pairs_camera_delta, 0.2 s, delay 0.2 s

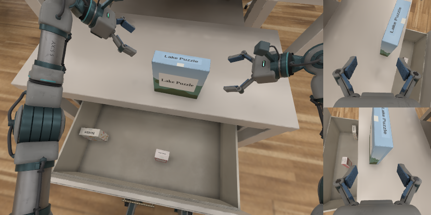R 220 -112 492, -67 -1 74, 21 -96 18, 96. L -95 -226 502, 68 21 71, 11 92 -37, 96. Base. Camera 1110, 0 -41 -91

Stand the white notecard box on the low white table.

R: position x=+29 y=+72 z=+19 rotation rx=+9.5 ry=+1.7 rz=+5.8 grip=-40 | L: position x=-58 y=-30 z=-18 rotation rx=-3.0 ry=-7.5 rz=-15.9 grip=-10 | base forward=+0 left=+0 turn_left=+0.0
